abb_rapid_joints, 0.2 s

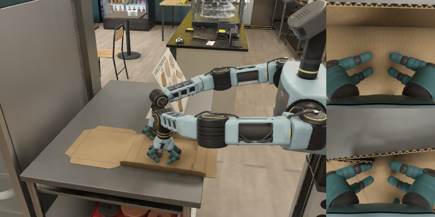R joints 78 5 -88 43 -100 80 44, 601 -68 3, 3 0 -100, -100 9 -3, 28, tips 19 -22 109, 19 22 109, -19 22 109, -19 -22 109. L joints 90 15 -111 70 -83 70 55, 538 71 -4, 0 0 -100, 100 3 0, 30, tips 19 23 109, 19 -23 109, -19 -23 109, -19 23 109. Torso joints 742. Base. Camera 327 989 771, 20 -85 -48, -97 -23 0
T_ROB_R: MoveAbsJ [77.5,5.1,-87.8,42.8,-100.3,80.0,43.6], vmax, fine, tool0;
T_ROB_R: g_MoveTo 28.3;
T_ROB_R: Set_thumb [18.6,-22.3,109.1];
T_ROB_R: Set_index [18.6,22.2,108.5];
T_ROB_R: Set_middle [-18.6,22.3,109.0];
T_ROB_R: Set_ring [-18.6,-22.4,109.0];
T_ROB_L: MoveAbsJ [89.5,15.3,-111.2,69.6,-82.8,69.8,54.7], vmax, fine, tool0;
T_ROB_L: g_MoveTo 29.8;
T_ROB_L: Set_thumb [18.6,23.4,109.1];
T_ROB_L: Set_index [18.6,-22.7,109.1];
T_ROB_L: Set_middle [-18.6,-22.8,109.1];
T_ROB_L: Set_ring [-18.6,22.9,109.1];
Set_torso [742.4];
Set_base [0.0,0.0,0.0];

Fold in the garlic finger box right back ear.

T_ROB_R: MoveAbsJ [78.5,2.3,-87.3,38.6,-99.9,80.8,43.1], vmax, fine, tool0;
T_ROB_R: g_MoveTo 28.2;
T_ROB_R: Set_thumb [18.6,-22.7,109.2];
T_ROB_R: Set_index [18.6,22.0,109.2];
T_ROB_R: Set_middle [-18.6,21.4,108.8];
T_ROB_R: Set_ring [-18.6,-22.2,109.3];
T_ROB_L: MoveAbsJ [88.9,15.1,-111.4,68.9,-82.9,69.5,54.1], vmax, fine, tool0;
T_ROB_L: g_MoveTo 33.6;
T_ROB_L: Set_thumb [18.6,24.3,110.6];
T_ROB_L: Set_index [18.6,-24.8,111.0];
T_ROB_L: Set_middle [-18.6,-25.7,111.1];
T_ROB_L: Set_ring [-18.6,24.8,110.2];
